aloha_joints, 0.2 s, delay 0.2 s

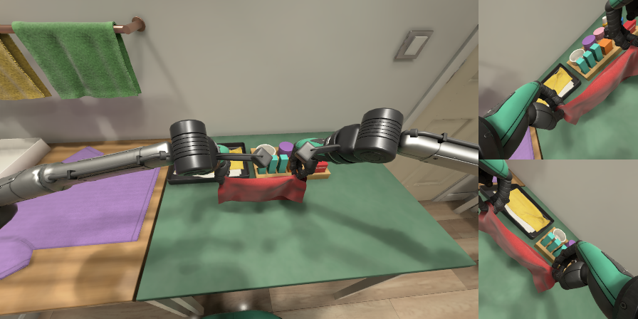R joints 81 76 -75 136 57 -68 54, 438 -196 931, -1 1 -100, 98 18 -1, 0, tips 16 43 122, 23 57 125, 5 54 123, -10 43 56, -22 42 51. L joints 80 35 -77 125 43 -91 74, 440 9 925, 0 0 -100, -99 17 0, 0, tips 16 -44 122, 24 -57 125, 6 -54 124, -10 -43 56, -22 -42 51. Torso joints 226. Base. Head -5 36. Camera 150 -8 1280, 71 -7 -70, -9 -100 1
[1.396, 0.605, -1.352, 2.183, 0.742, -1.588, 1.295, 0.00, 0.016, -0.044, 0.122, 0.024, -0.057, 0.125, 0.006, -0.054, 0.124, -0.010, -0.043, 0.056, -0.022, -0.042, 0.051, 1.413, 1.331, -1.314, 2.376, 0.994, -1.184, 0.949, 0.00, 0.016, 0.043, 0.122, 0.023, 0.057, 0.125, 0.005, 0.054, 0.123, -0.010, 0.043, 0.056, -0.022, 0.042, 0.051, 0.226, 0.000, 0.000, 0.000, -0.087, 0.630]

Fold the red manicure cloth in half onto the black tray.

[1.399, 0.785, -1.322, 2.257, 0.798, -1.517, 1.225, 0.00, 0.019, -0.065, 0.111, 0.021, -0.043, 0.120, 0.005, -0.044, 0.119, -0.010, -0.043, 0.056, -0.021, -0.042, 0.051, 1.433, 1.150, -1.319, 2.354, 0.938, -1.301, 1.060, 0.00, 0.019, 0.065, 0.111, 0.021, 0.045, 0.120, 0.005, 0.046, 0.119, -0.010, 0.044, 0.056, -0.021, 0.041, 0.052, 0.226, 0.000, 0.000, 0.000, -0.087, 0.628]
